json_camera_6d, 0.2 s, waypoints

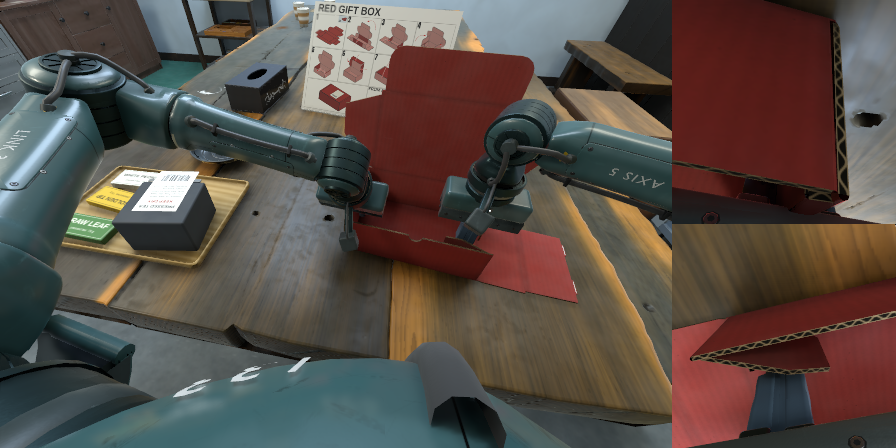R 213 36 476, 0 68 73, -95 -23 22, 0. L 44 -29 558, 16 21 96, -95 -22 21, 10. Base. Head 18 47. Camera 410, 0 -69 -73
{"right": {"position": [0.213, 0.036, 0.476], "rotation": [-0.318, 0.691, -0.649, -0.948, -0.234, 0.216], "gripper": 0.000}, "left": {"position": [0.044, -0.029, 0.558], "rotation": [-0.259, 0.953, -0.159, -0.952, -0.224, 0.209], "gripper": 0.010}, "base": [0.000, 0.000, 0.000], "head": [0.319, 0.816]}

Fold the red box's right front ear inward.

{"right": {"position": [0.197, 0.047, 0.472], "rotation": [-0.318, 0.692, -0.648, -0.948, -0.232, 0.218], "gripper": 0.000}, "left": {"position": [0.044, -0.017, 0.574], "rotation": [-0.255, 0.959, -0.125, -0.951, -0.226, 0.210], "gripper": 0.008}, "base": [-0.001, 0.000, 0.000], "head": [0.319, 0.815]}
